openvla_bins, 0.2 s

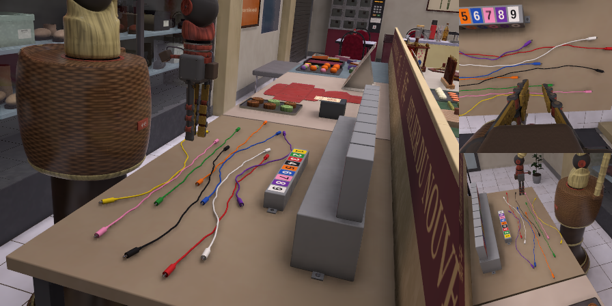R -86 -55 1045, -8 94 33, -32 29 -90, 31. Base. Camera 486, 7 -94 -34

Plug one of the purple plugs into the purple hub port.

156 133 152 128 128 128 50 128 128 128
